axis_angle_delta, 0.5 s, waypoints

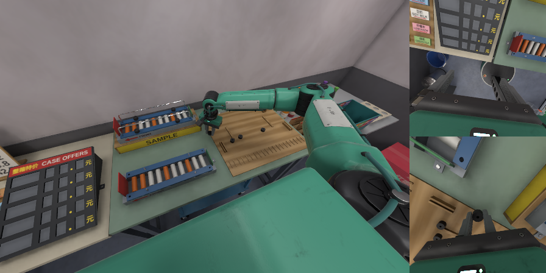R 586 -247 904, 0 0 -100, 75 66 0, 24. L 352 413 1173, 0 0 -100, 0 -100 0, 110. Base. Head -22 50. Camera 126 -28 1476, 59 -24 -77, -37 -93 0

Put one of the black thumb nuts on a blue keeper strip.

right position: -2.6 11.6 2.6; rotation: 0.00 0.00 1.00 34.5; gripper: 1.5
left position: 0.0 0.0 0.0
base: 0.0 0.0 0.0
head: 0.1 0.0
